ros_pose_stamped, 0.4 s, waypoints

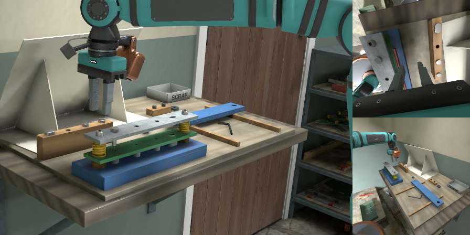R 418 566 143, -1 1 -100, 89 46 0, 32. Base. Camera -734 896 493, 87 -39 -29, -39 -92 7
pose: {position: {x: 0.4181, y: 0.5663, z: 0.1429}, orientation: {x: -0.520, y: -0.854, z: -0.001, w: 0.005}}
gripper: {position: 0.0317}
base: {forward: 0.0000, left: 0.0000, turn_left: 0.000}

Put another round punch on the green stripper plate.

pose: {position: {x: 0.5114, y: 0.5752, z: 0.1040}, orientation: {x: -0.541, y: -0.841, z: -0.001, w: 0.001}}
base: {forward: -0.0001, left: -0.0001, turn_left: 0.000}
